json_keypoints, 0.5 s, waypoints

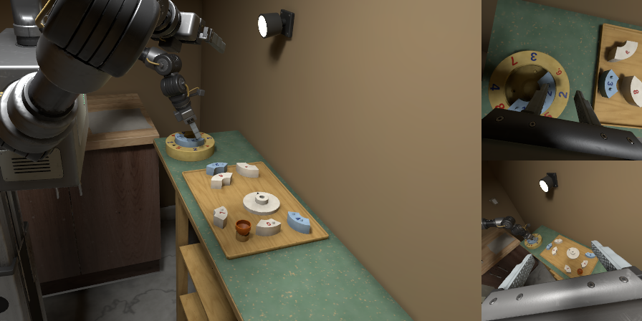R 394 -96 584, 57 66 -50, 78 -62 7, 110. L 492 485 115, 42 2 -91, 6 -100 0, 51. Base. Camera 246 -1031 797, 24 85 -46, 97 -24 6
{"right": {"points": [325.7, -174.8, 643.9, 343.4, -55.7, 579.7, 444.7, -136.6, 589.0]}, "left": {"points": [441.9, 483.1, 224.0, 493.7, 450.1, 115.0, 489.8, 520.7, 114.8]}, "base": [0.0, 0.0, 0.000]}

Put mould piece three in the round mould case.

{"right": {"points": [327.2, -175.6, 643.4, 344.8, -56.4, 579.3, 446.1, -137.4, 588.4]}, "left": {"points": [495.3, 345.4, 207.6, 551.0, 316.5, 99.4, 541.5, 386.6, 98.9]}}
